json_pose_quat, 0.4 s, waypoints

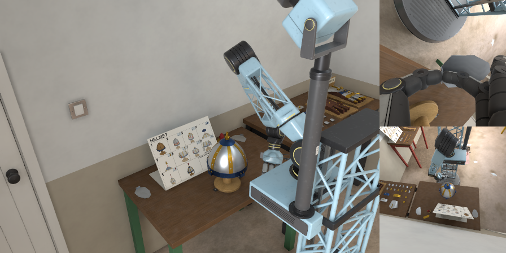R 323 -68 79, -25 39 -88, -56 69 46, 0, tips 0 -13 158, 30 102 174, 0 8 160, -30 98 176. Base. Camera -583 1009 1200, 73 -48 -49, -58 -81 -6
{"arm": {"position": [0.323, -0.068, 0.079], "rotation": [0.056, 0.318, -0.917, -0.233], "gripper": 0.000, "thumb": [0.000, -0.013, 0.158], "index": [0.030, 0.102, 0.174], "middle": [0.000, 0.008, 0.160], "ring": [-0.030, 0.098, 0.176]}, "base": [0.000, 0.000, 0.000]}

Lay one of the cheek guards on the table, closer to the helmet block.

{"arm": {"position": [0.354, -0.145, 0.054], "rotation": [0.007, 0.134, -0.983, -0.128], "thumb": [0.000, -0.010, 0.154], "index": [0.030, 0.109, 0.169], "middle": [0.000, -0.001, 0.155]}}
